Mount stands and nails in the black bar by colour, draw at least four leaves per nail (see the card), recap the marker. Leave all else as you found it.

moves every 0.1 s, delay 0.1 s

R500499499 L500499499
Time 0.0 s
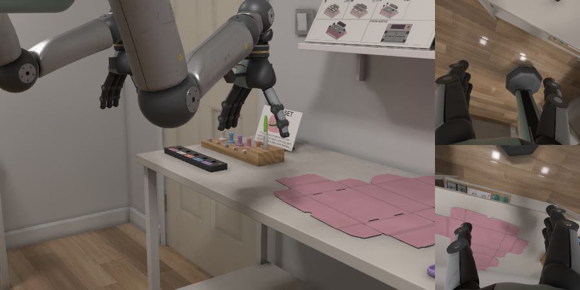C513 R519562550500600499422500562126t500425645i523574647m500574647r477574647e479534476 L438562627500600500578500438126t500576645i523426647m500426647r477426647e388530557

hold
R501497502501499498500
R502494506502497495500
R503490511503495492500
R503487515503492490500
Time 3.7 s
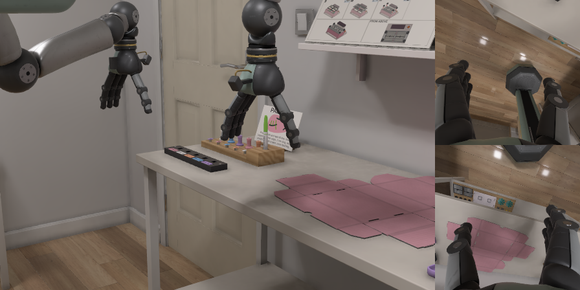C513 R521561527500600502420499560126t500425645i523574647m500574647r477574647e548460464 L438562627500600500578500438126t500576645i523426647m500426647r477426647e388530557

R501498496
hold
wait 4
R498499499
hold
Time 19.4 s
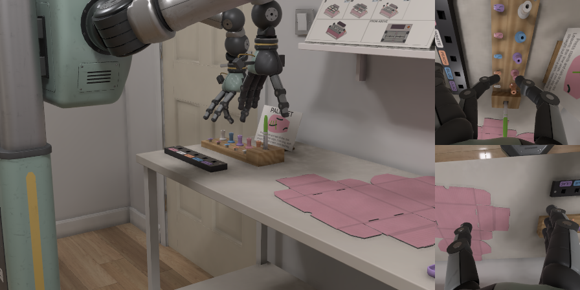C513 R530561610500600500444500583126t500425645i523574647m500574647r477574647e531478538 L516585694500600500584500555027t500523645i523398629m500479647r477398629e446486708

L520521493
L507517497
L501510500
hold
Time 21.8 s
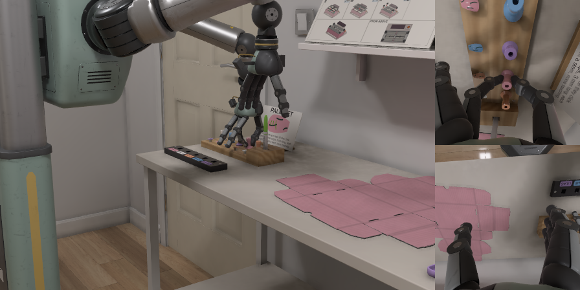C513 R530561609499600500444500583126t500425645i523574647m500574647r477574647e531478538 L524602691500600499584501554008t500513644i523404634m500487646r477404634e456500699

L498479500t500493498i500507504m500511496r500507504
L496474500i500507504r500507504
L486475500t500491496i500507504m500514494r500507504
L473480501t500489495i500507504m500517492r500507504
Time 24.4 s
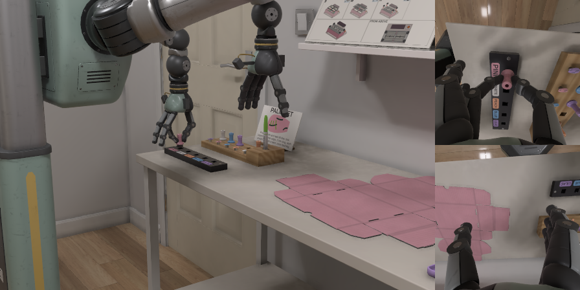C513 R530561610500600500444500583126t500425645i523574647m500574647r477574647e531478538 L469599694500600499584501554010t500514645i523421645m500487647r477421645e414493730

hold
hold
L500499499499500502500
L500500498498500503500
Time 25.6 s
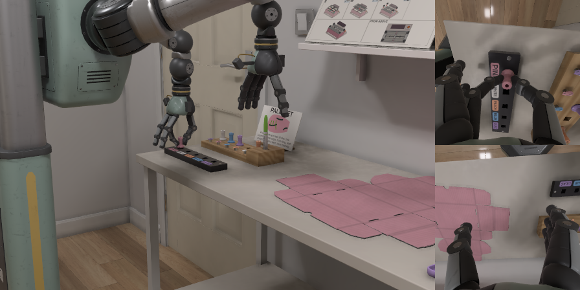C513 R530561610500600500444500583126t500425645i523574647m500574647r477574647e531478538 L469601693497600498584504554010t500514645i523421645m500487647r477421645e417494730

hold
hold
L499503499
L499506499
L499508500
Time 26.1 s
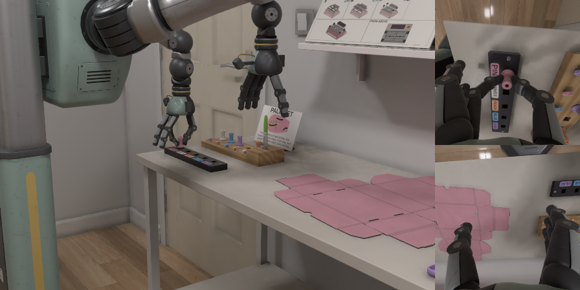C513 R530561610500600500444500583126t500425645i523574647m500574647r477574647e531478538 L469602693497600498584504554010t500514645i523421645m500487647r477421645e417494730

L499508500
L499511500t500492497i500501500m500515494r500501500
L499513500t500491497m500517494
L499513500t500488495m500519493
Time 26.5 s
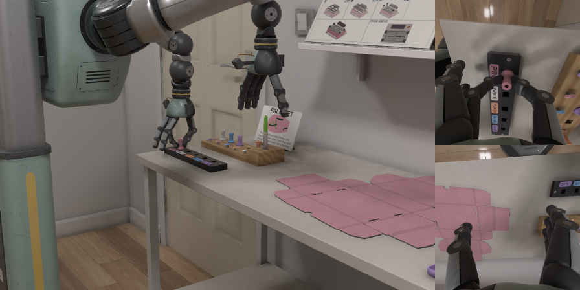C513 R530561609500600500444500583126t500425645i523574647m500574647r477574647e531478538 L469603693497600498584504554009t500514644i523422645m500487645r477422645e417496730

L499512500t500487495m500522492
L499508500t500485494m500524490
L498503500m500525490
L498498499
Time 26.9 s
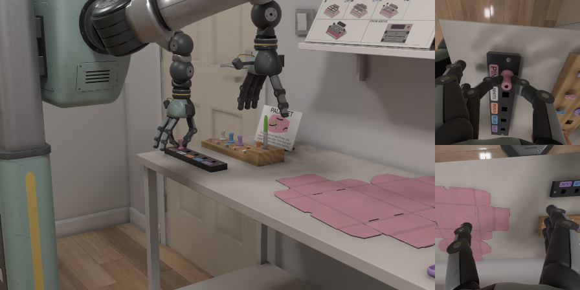C513 R530561609500600500444500583126t500425645i523574647m500574647r477574647e531478538 L469603693497600498584504554009t500513644i523423645m500487645r477423645e418496730

L498495499t500485493m500525489
L499495499
Lt500485494m500522490
Lt500484493m500524488
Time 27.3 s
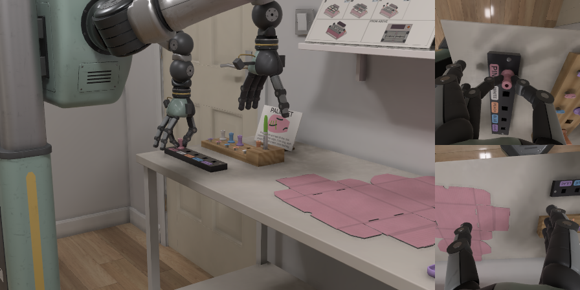C513 R530561610499600500444500583126t500425645i523574647m500574647r477574647e531478538 L469603693496600497584504554008t500513644i523423645m500488646r477423645e417495730

hold
Lt500487494m500519491
L499497500500500500500t500496498m500506497
L499498500t500501500m500499500e503497498
hold
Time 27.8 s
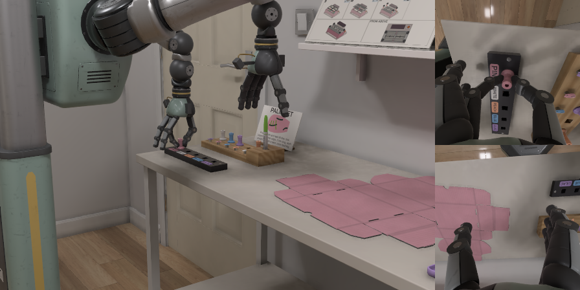C513 R530561610500600500444500583126t500425645i523574647m500574647r477574647e531478538 L469603693497600497584504554010t500514645i523423645m500487646r477423645e417495730

Lt500501500
Lt500501500m500500499
Lt500503500i500498499m500498500r500498499
Lt500508500i500491495m500493500r500491495
L499500499t500507500i500486493m500493500r500486493
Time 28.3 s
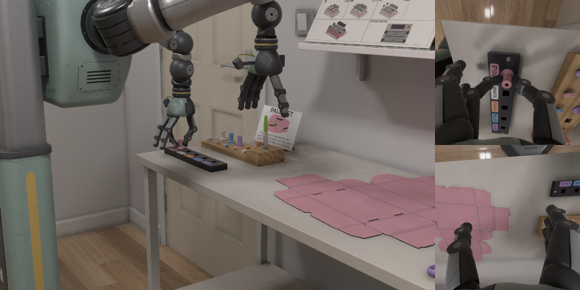C513 R530561610500600500444500583126t500425645i523574647m500574647r477574647e531478538 L469602693497600497584504554015t500517645i523422644m500484646r477422644e417494730

Li500482489m500496500r500482489
L499501499i500486491r500486491
Li500489492r500489492
hold
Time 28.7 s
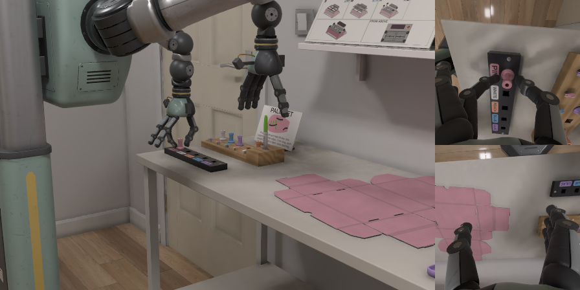C513 R530561610500600500444500583126t500425645i523574647m500574647r477574647e531478538 L469603693497600497584504554026t500523645i523403634m500479646r477403634e417494730

Li500497497r500497497
Li500499499r500499499
L499493499i500499499r500499499
L499484499i500496496r500496496
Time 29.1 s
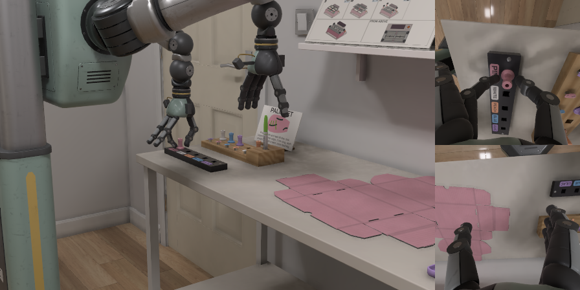C513 R530561610500600500444500583126t500425645i523574647m500574647r477574647e531478538 L469603693496600497584504554026t500523645i523400632m500479646r477400632e417495730

L500476500i500496497r500496497
L501472502
L509476508i500498498r500498498
L522486519
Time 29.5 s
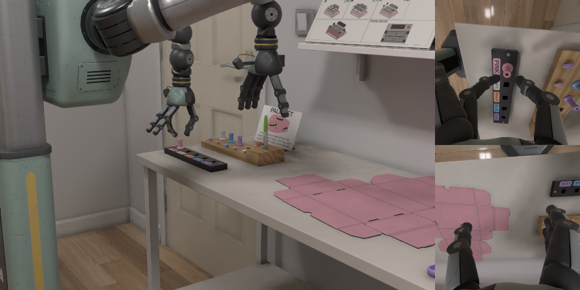C513 R530561610500600500444500583126t500425645i523574647m500574647r477574647e531478538 L470592694497600497584504554026t500523645i523397629m500479646r477397629e415490730

L531495527501500499500e515496493
L536498531e520498491
L538499534501500499500e523502490
L538499534e525502488
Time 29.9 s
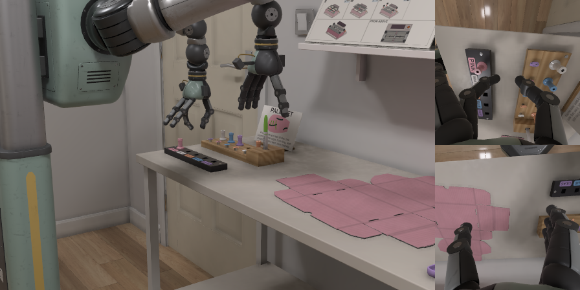C513 R530561610500600500444500583126t500425645i523574647m500574647r477574647e531478538 L482590704497600498584503554026t500523645i523397629m500479646r477397629e420488727

L538499533501500498500
L536499531
L527503524
L516508514501499499500
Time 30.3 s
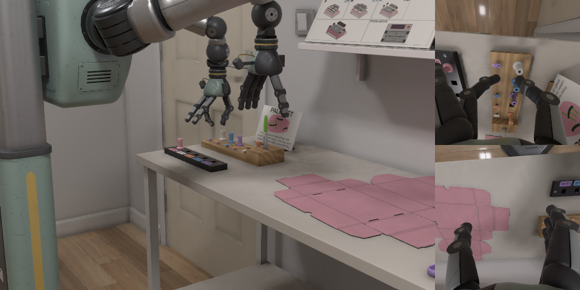C513 R530561610500600500444500583126t500425645i523574647m500574647r477574647e531478538 L499590718499600498584502554026t500523645i523397629m500479646r477397629e431489721

L506510506
L501505502501500499500
hold
hold
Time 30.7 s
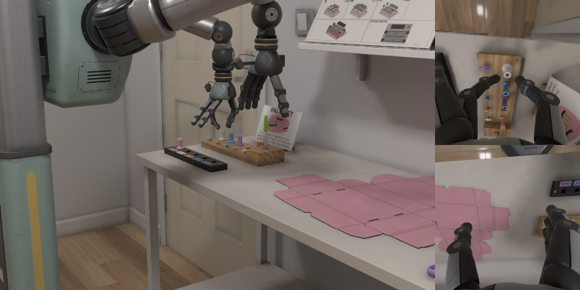C513 R530561610500600500444500583126t500425645i523574647m500574647r477574647e531478538 L504594722499600499584501555026t500523645i523397629m500479646r477397629e435492719

hold
hold
L499499500
L499498500
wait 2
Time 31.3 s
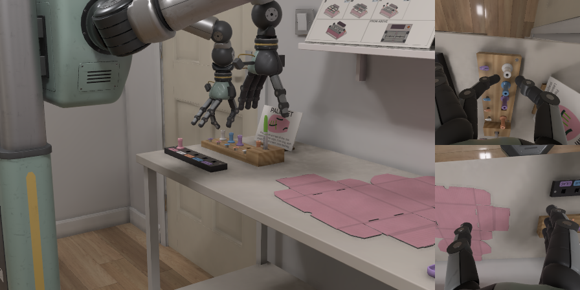C513 R530561610500600500444500583126t500425645i523574647m500574647r477574647e531478538 L504594722500600499584501555026t500523645i523397629m500479646r477397629e435492719

hold
L498506500
L498513500
L498517500
L499515499t500498500m500501500
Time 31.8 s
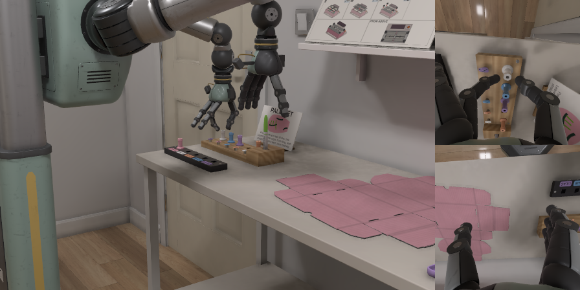C513 R530561610500600500444500583126t500425645i523574647m500574647r477574647e531478538 L504595722499600499584501555026t500523645i523397629m500479646r477397629e435494719

L499511499t500495500m500505500
L499506499t500495500
L499502500t500495500m500505500
L499501500t500495500m500505500
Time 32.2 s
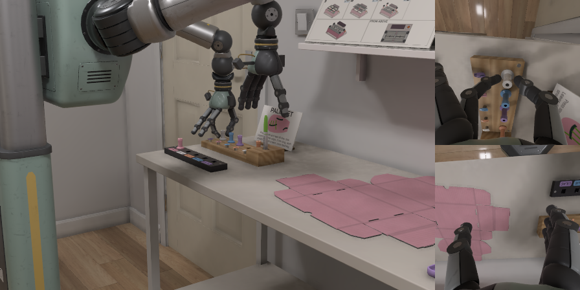C513 R530561610500600500444500583126t500425645i523574647m500574647r477574647e531478538 L504602722499600499584501555020t500520645i523397629m500482647r477397629e436497719

Lt500495500m500505500
L499501499t500495500m500505500
Lt500499499m500502499
Lt500494497i500503503m500511495r500503503
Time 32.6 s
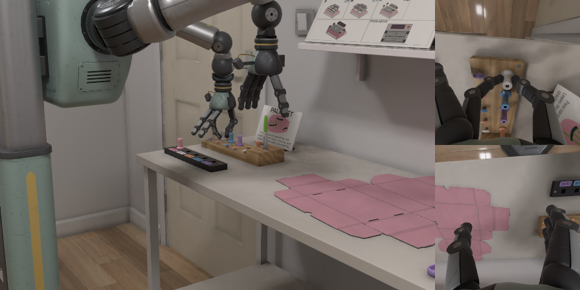C513 R530561610500600500444500583126t500425645i523574647m500574647r477574647e531478538 L504602722500600499584501555012t500515645i523397629m500486647r477397629e436497719

L498500500t500487494i500506505m500520490r500506505
Lt500483492i500506505m500525487r500506505
Lt500484493i500506505r500506505
Li500506505m500523489r500506505
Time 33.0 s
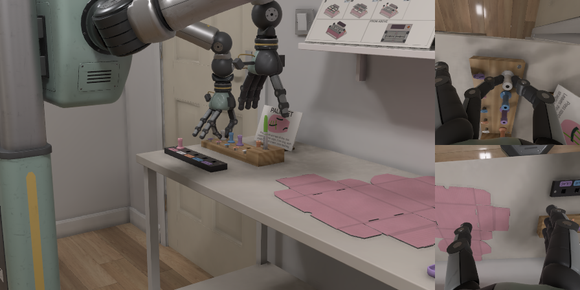C513 R530561610500600500444500583126t500425645i523574647m500574647r477574647e531478538 L504603722500600499584501555009t500514644i523402633m500488646r477402633e436497719

L499496499i500506505r500506505
L499490499i500507505r500507505
L499483500
L499479500
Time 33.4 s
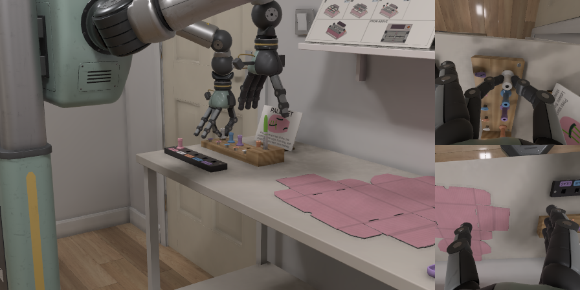C513 R530561610500600500444500583126t500425645i523574647m500574647r477574647e531478538 L503600722499600499584501555009t500514644i523410639m500488646r477410639e436496719

L497476496
L492475489i500502501r500502501
L485480479
L476490468i500502501r500502501e484490508
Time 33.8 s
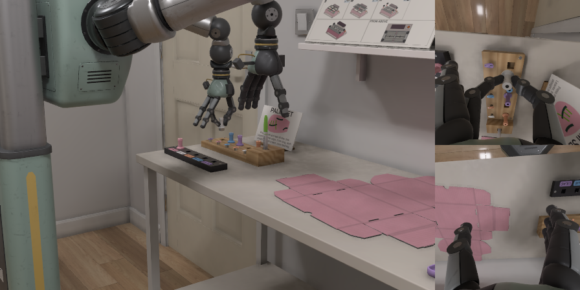C513 R530561610499600500444500583126t500425645i523574647m500574647r477574647e531478538 L502590719500600499584501555009t500514644i523412641m500488646r477412641e433491720

L472498461i500503502r500503502e484493508
L471499459
L471500458
L471500459
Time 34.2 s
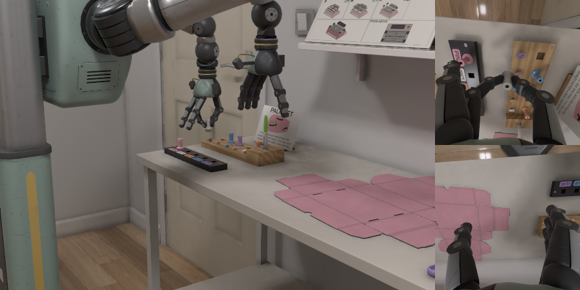C513 R530561610500600500444500583126t500425645i523574647m500574647r477574647e531478538 L490589703500600500584500555009t500514644i523415642m500488646r477415642e426487724

L471500459i500499499r500499499
L471500460
L478507469e503502499
L488518483i500502501r500502501
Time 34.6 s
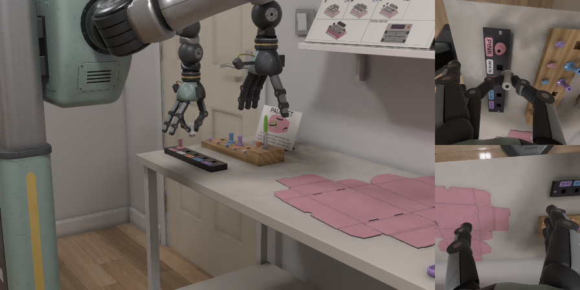C513 R530561610500600500444500583126t500425645i523574647m500574647r477574647e531478538 L479589688500600500584500555009t500514644i523415642m500488646r477415642e423488726

L495522493
L498519498499500500500
L499512500i500503501r500503501
hold
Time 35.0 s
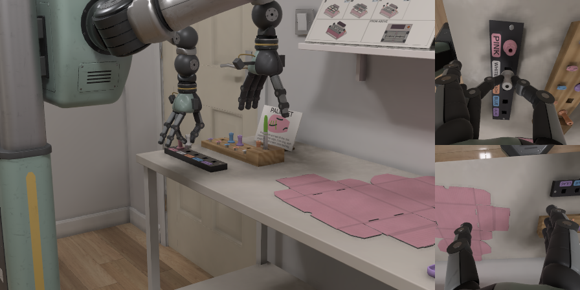C513 R530561610499600500444500583126t500425645i523574647m500574647r477574647e531478538 L476598683500600499584501555009t500514644i523417643m500488646r477417643e425492725

hold
Li500503501r500503501
hold
L500500500
L500501500500500502500
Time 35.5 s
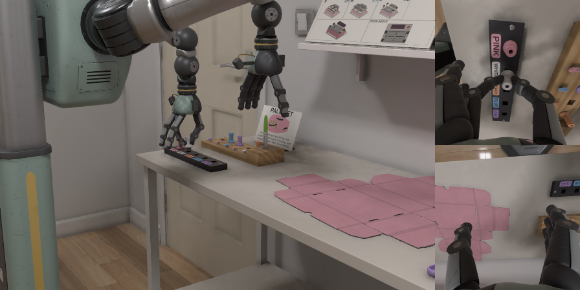C513 R530561610500600500444500583126t500425645i523574647m500574647r477574647e531478538 L476599683500600499584501555009t500514644i523421644m500488646r477421644e425493725

L499503500
L499503500
L499503500
L499503500
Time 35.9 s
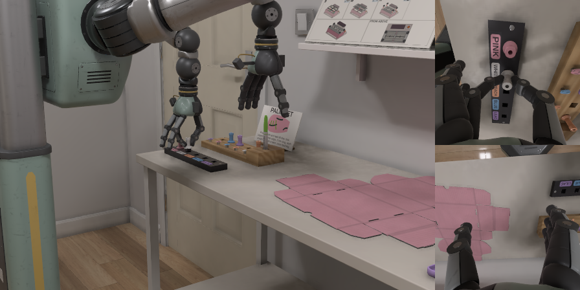C513 R530561610500600500444500583126t500425645i523574647m500574647r477574647e531478538 L476600683498600499584503555009t500514644i523421645m500488646r477421645e427494725

L499503500
hold
hold
L499499499
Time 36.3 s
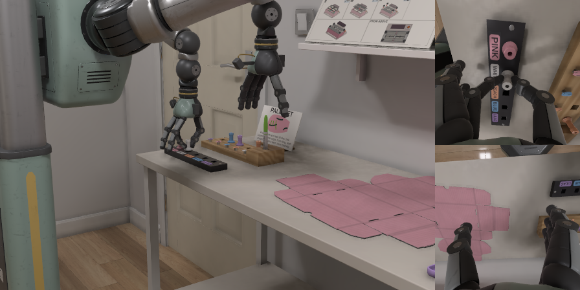C513 R530561610500600500444500583126t500425645i523574647m500574647r477574647e531478538 L476601683498600499584503555009t500514644i523421645m500488646r477421645e427495725

hold
L499501499
L499505500
L499507500
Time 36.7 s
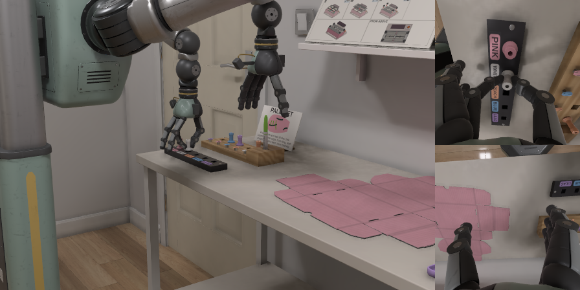C513 R530561610500600500444500583126t500425645i523574647m500574647r477574647e531478538 L476601683498600499584502555009t500514644i523421645m500488646r477421645e427495725

L499508500
L499510500
L499513500
L499514501
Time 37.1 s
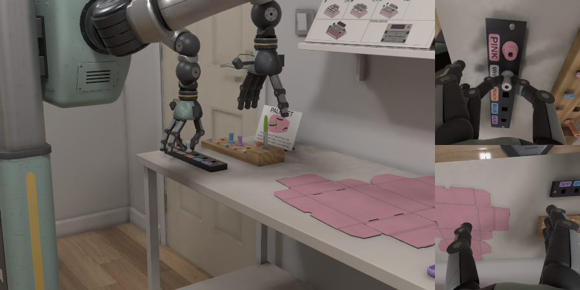C513 R530561609500600500444500583126t500425645i523574647m500574647r477574647e531478538 L476603683498600499584502555008t500513644i523421645m500487645r477421645e427496725

L498514501
L498511500
L498506500
L498501500
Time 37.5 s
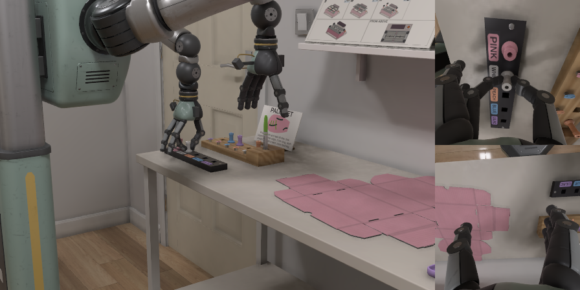C513 R530561609500600500444500583126t500425645i523574647m500574647r477574647e531479538 L476603683498600499584502555009t500513643i523421645m500487644r477421645e427496725

L498497500
L498496500
L498496500
hold
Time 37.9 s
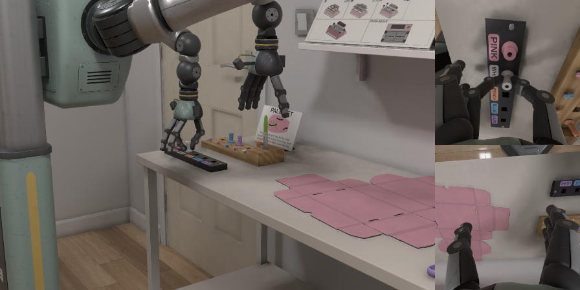C513 R530561610499600500444500583126t500425645i523574647m500574647r477574647e531479538 L476603683497600499584503555009t500514644i523421645m500487646r477421645e427496725

hold
L499498500t500488495m500518492
L499499500t500496499m500506498
Lt500501500m500499500
hold
Lt500501500
Lm500500499
Lt500503499m500498499
Lt500507500i500492496m500493500r500492496
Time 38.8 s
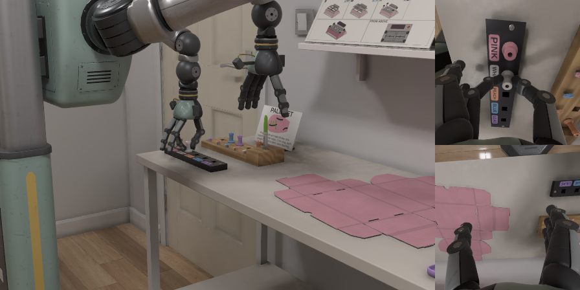C513 R530561610500600500444500583126t500425645i523574647m500574647r477574647e531478538 L476603683498600499584502555013t500516645i523421645m500485646r477421645e427496725

L499495500i500484491r500484491
L499486499i500484490r500484490
L500477499t500502500i500485490r500485490e498483498
L501472500i500490493r500490493e498480497
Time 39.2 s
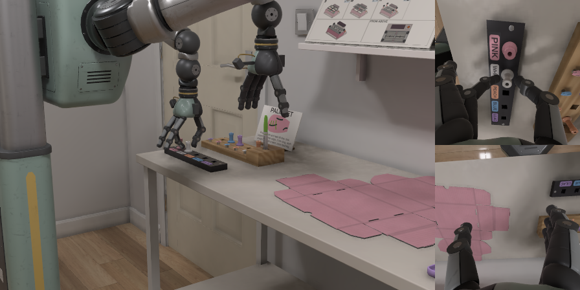C513 R530561610500600500444500583126t500425645i523574647m500574647r477574647e531478538 L476600683498600499584502555025t500522645i523409638m500479646r477409638e426494725

L509476499i500494495r500494495e504487495
L525485498i500497498r500497498e516495490
L539493498i500498498r500498498e527499483
L548498499e533501478
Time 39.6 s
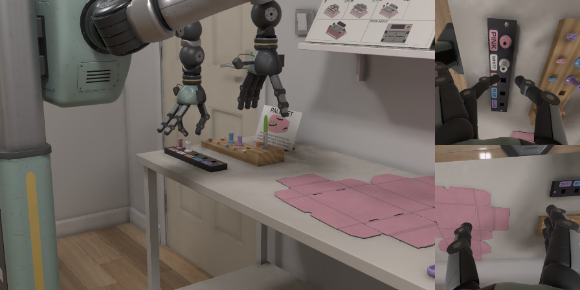C513 R530561610500600500444500583126t500425645i523574647m500574647r477574647e531478538 L481591683498600499584502555027t500523645i523400631m500479646r477400631e428488723

L550499498500500499500
L549499497
L549499498
L549499498501500498500
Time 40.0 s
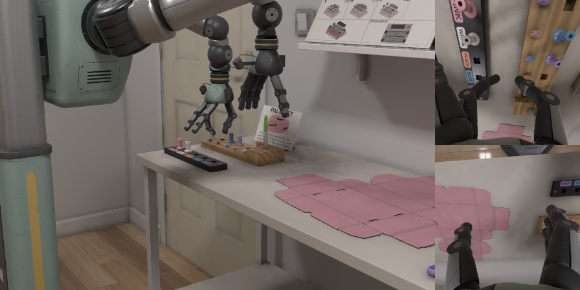C513 R530561610500600500444500583126t500425645i523574647m500574647r477574647e531478538 L500590682498600498584503555027t500523645i523397629m500479646r477397629e442489712

L549499498
L546499499
L538502499
L523508500
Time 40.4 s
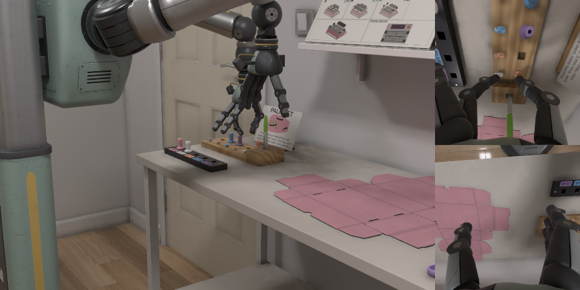C513 R530561610500600500444500583126t500425645i523574647m500574647r477574647e531478538 L522590681499600499584502555027t500523645i523397629m500479646r477397629e456492696

L509510500
L501505501
hold
hold
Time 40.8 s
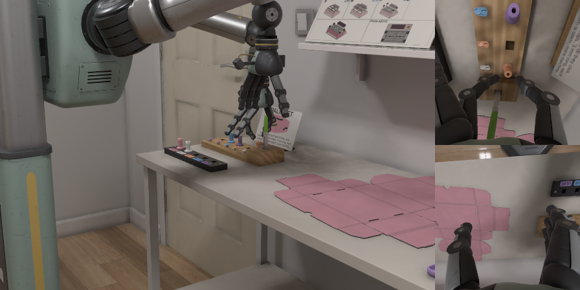C513 R530561609500600500444500583126t500425645i523574647m500574647r477574647e531478538 L531594680499600499584501555027t500523645i523397629m500479646r477397629e461496689

hold
L499506500
L499513501
L498517501
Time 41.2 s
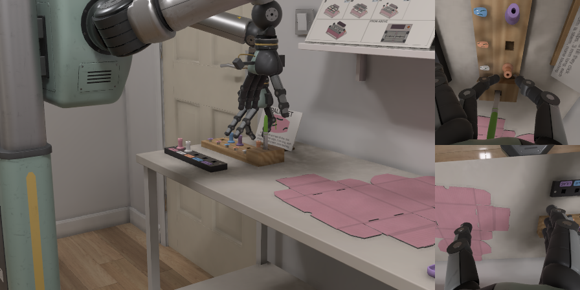C513 R530561609500600500444500583126t500425645i523574647m500574647r477574647e531478538 L531594680499600499584501555027t500523645i523397629m500479646r477397629e461497689

L499515500500500499500t500499500m500501500
L498511500t500495500m500504500
L498506500
L498502500t500495500m500504500
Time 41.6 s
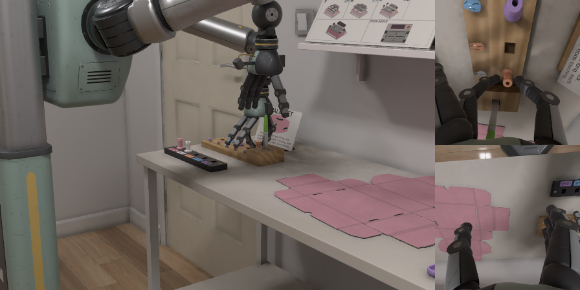C513 R530561610499600500444500583126t500425645i523574647m500574647r477574647e531478538 L531601680500600499584501555025t500522645i523397629m500480646r477397629e462501689

L498501500t500495500m500505500
L498501500t500496500
Lt500496500m500505500
L498500500t500495500m500505500
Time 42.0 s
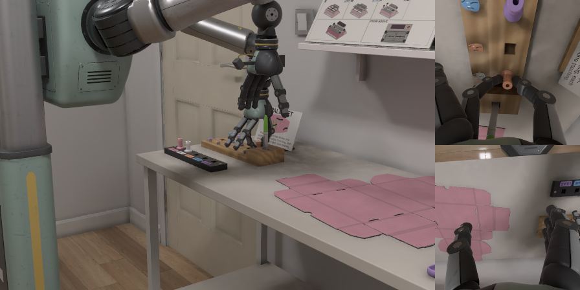C513 R530561609500600500444500583126t500425645i523574647m500574647r477574647e531478538 L531602680500600499584501555014t500516645i523397629m500485646r477397629e462502689

Lt500497499i500501501m500505498r500501501
Lt500491496i500505504m500514494r500505504
Lt500485493i500506505m500523489r500506505
Lt500484493i500506505m500524488r500506505
Lt500484493i500506505m500525488r500506505
